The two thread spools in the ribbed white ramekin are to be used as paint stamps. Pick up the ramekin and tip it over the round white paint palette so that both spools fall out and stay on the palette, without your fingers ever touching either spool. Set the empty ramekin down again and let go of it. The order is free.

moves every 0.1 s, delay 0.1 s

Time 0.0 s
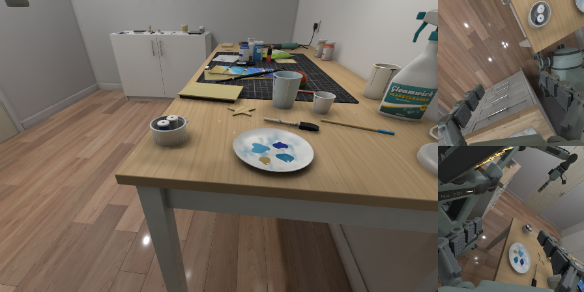C534 R547495285410541515498463593116e620549252 L416501343500600500590500457116e394466265

hold
R499500501
R496500506498501500500
R490501513495503501500
R482502521492505501500
R475503529489508501500
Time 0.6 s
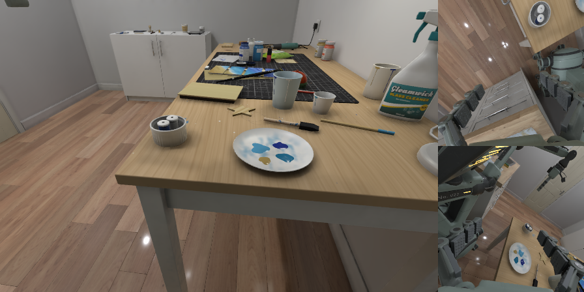C534 R545495288410541515500466594116e620548253 L416501343500600500590500457116e394466265

R468505536487510501500
R462510542486511501500
R456514546485513500500
R451520549485515499500e484485521
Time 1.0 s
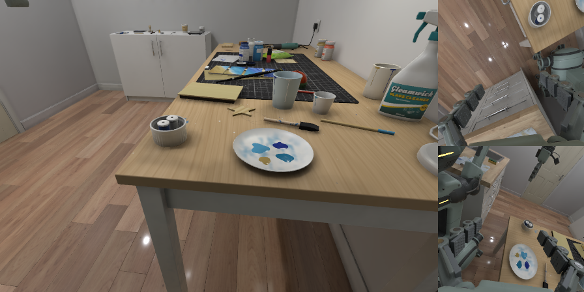C534 R532498304412543519513485598116e615544261 L416501343500600500590500457116e394466265

R448526550486517498500e484482520
R446531549488518498500e482482520
R447536547490519497500e478482521
R449540543492518496500e477479520
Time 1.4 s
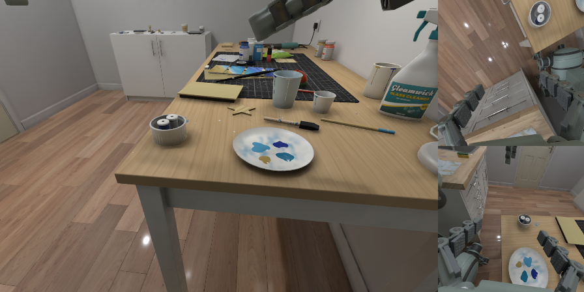C534 R509508325419551528536505593116e607536270 L416500343500600500590500457116e394466265

R453543539494517496500e477481518
R458544535497516495500e477482516
R464543531500514495500e477479514
R470541526502512496500e479480511
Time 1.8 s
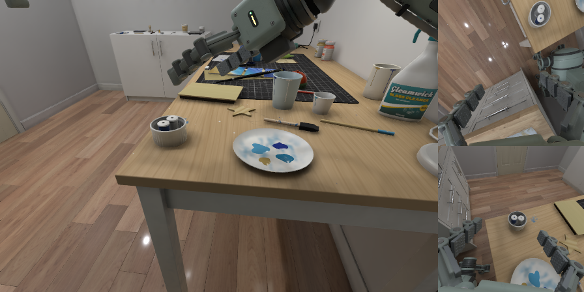C534 R488527343432560541558511580116e596528279 L416501343500600500590500457116e393466265

R476538522503510496500e481482509
R482533518503508496500e482486508
R487527514503506497500e485489506
R490523511503504498500e489492504
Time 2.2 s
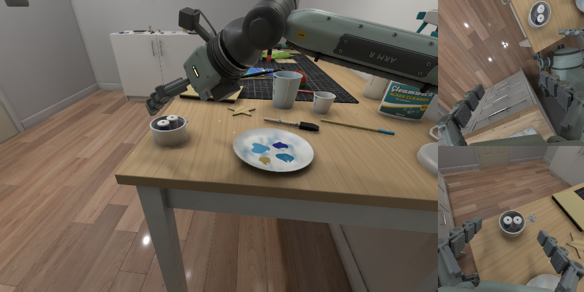C534 R477543353443563553570504571116e587521283 L416501343500600500590500457116e394466265

R493516508503503498500e491493503
R496509504e494495502
hold
hold
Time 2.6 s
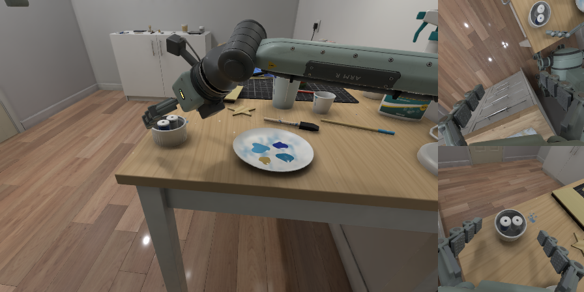C534 R474551357447562557574500568116e583517285 L416501343500600500590500457116e394466265

hold
R497507504
R493514508
R490518510
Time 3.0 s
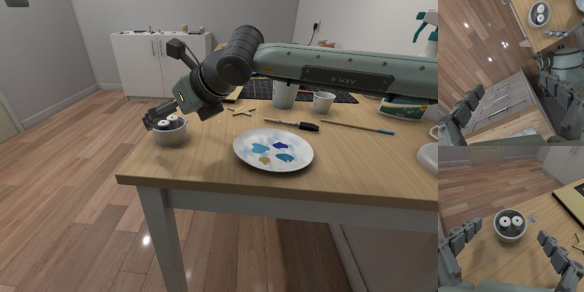C534 R473553358447563557574500568116e583518285 L416501343500600500590500457116e393466265

R490519511
R491518510
R493515509
R494512507
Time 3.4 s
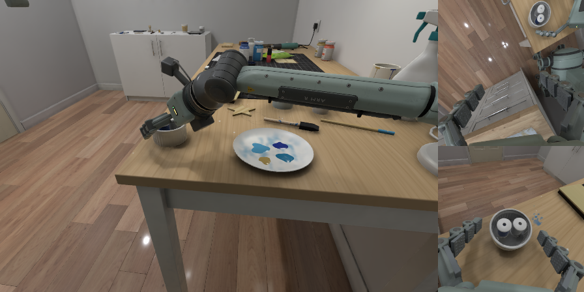C534 R469561362447563557573500568116e577523288 L416501343500600500590500457116e394466265

R496508505
R498504503
hold
hold
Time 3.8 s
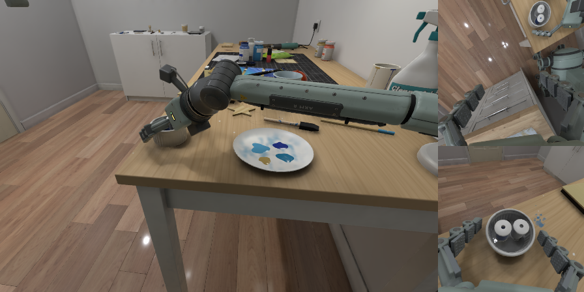C534 R467564364447562557573500568116e575525289 L416501343500600500590500457116e394466265

R500500499500500500460
R500500500500500500460
R500500500500500500460
R500500500500500500460
R500500500500500500462
hold
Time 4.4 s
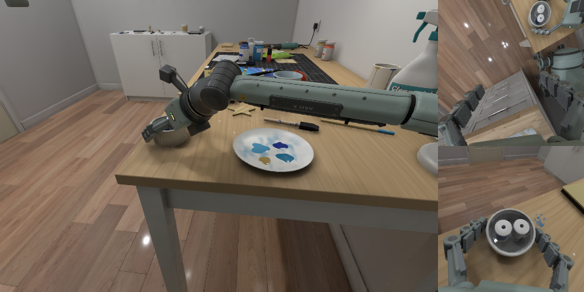C534 R467564364447562557573500568095e575525289 L416501343500600500590500457116e394466265

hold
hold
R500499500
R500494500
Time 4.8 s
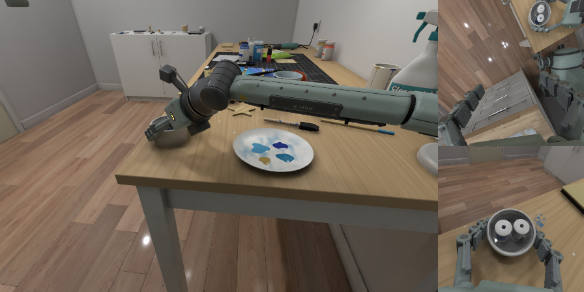C534 R468564364447562557573500568084e575525289 L416501343500600500590500457116e394466265

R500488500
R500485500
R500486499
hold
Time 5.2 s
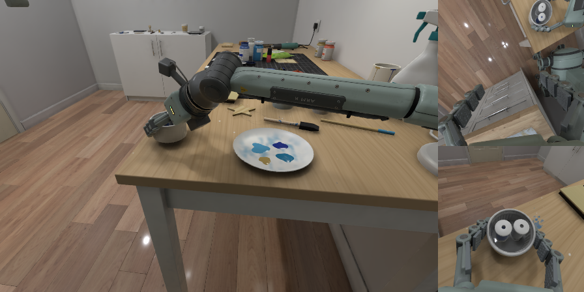C534 R468560364447563557573500568085e575524289 L416501343500600500590500457116e394466265

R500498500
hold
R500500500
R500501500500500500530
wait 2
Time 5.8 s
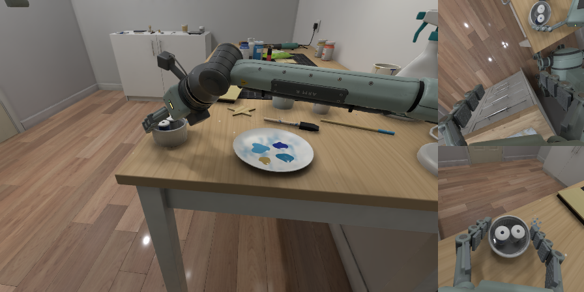C534 R467558364447562557573500568086e575523289 L416501343500600500590500457116e394466265

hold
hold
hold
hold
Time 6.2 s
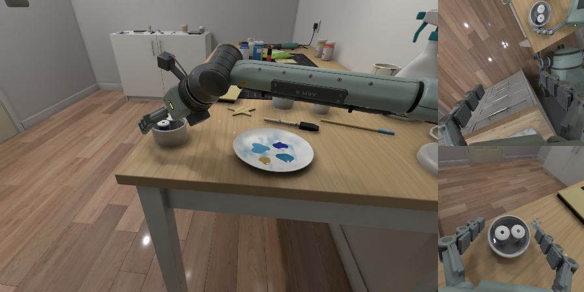C534 R467558364447562557573500568114e575523289 L416501343500600500590500457116e394466265

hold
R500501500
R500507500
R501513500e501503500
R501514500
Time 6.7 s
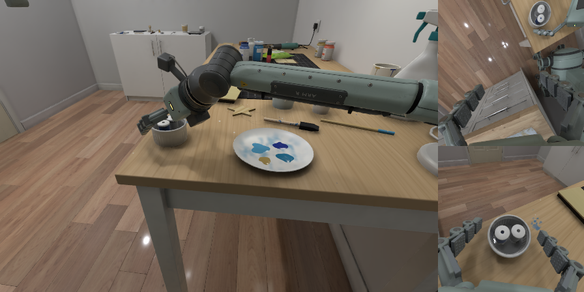C534 R468560364447562557573500568116e575523289 L416501343500600500590500457116e394466265

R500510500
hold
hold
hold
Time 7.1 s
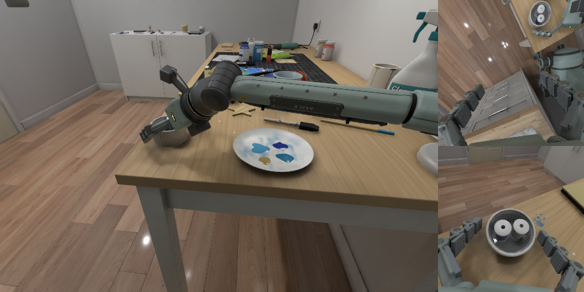C534 R468564364447562557573500568116e575525289 L416501343500600500590500457116e393466265

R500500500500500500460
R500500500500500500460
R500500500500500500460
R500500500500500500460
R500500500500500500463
